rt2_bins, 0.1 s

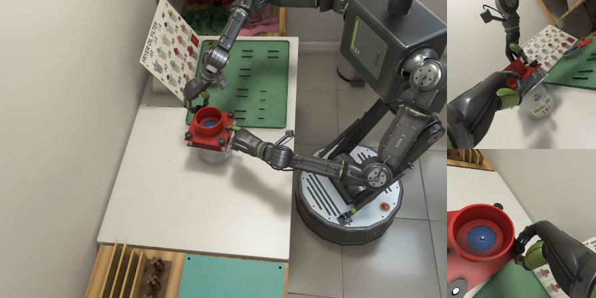R 622 -230 926, -2 0 -100, 100 -7 -2, 27, tips 14 26 124, 24 68 125, 7 69 125, -10 40 61, -21 39 54. L 550 -51 874, 29 -51 -81, -40 71 -58, 0, tips 33 -78 95, 28 -110 121, 5 -40 64, -10 -38 58, -22 -37 55. Base. Camera 823 773 2087, -15 -55 -82, -92 38 -9

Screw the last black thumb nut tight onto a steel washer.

0 128 128 128 128 129 156 185 128 130 128 128 127 128 128 127 128 128 128 130 128 128 130 128 128 128 128 128 128 255 128 128 128 128 128 128 128 128 128 128 128 128 128 128 128 128 128 128
